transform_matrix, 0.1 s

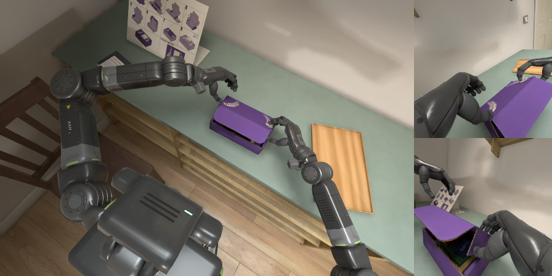R 593 -110 924, 15 70 -70, 81 32 50, 44, tips 15 18 125, 21 76 126, 3 76 125, -12 76 122, -27 78 110. L 584 96 1012, 14 -46 -88, -90 30 -30, 49, tips 15 -15 125, 21 -78 125, 4 -79 125, -13 -79 122, -27 -81 109. Base. Camera 158 -49 1602, 37 17 -91, 53 -85 5
right matrix: -0.571 0.808 0.148 0.593 0.635 0.320 0.703 -0.110 0.520 0.495 -0.696 0.924; gripper: 0.044; thumb: 0.015 0.018 0.125; index: 0.021 0.076 0.126; middle: 0.003 0.076 0.125; ring: -0.012 0.076 0.122; little: -0.027 0.078 0.110
left matrix: -0.405 -0.903 0.142 0.584 -0.836 0.304 -0.456 0.096 0.369 -0.303 -0.878 1.012; gripper: 0.049; thumb: 0.015 -0.015 0.125; index: 0.021 -0.078 0.125; middle: 0.004 -0.079 0.125; ring: -0.013 -0.079 0.122; little: -0.027 -0.081 0.109
base: 0.000 0.000 0.000

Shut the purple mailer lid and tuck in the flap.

right matrix: -0.568 0.810 0.146 0.593 0.636 0.321 0.701 -0.110 0.521 0.491 -0.698 0.923; gripper: 0.042; thumb: 0.015 0.018 0.124; middle: 0.003 0.074 0.125
left matrix: -0.355 -0.927 0.122 0.572 -0.903 0.307 -0.300 0.075 0.240 -0.217 -0.946 1.016; index: 0.021 -0.079 0.125
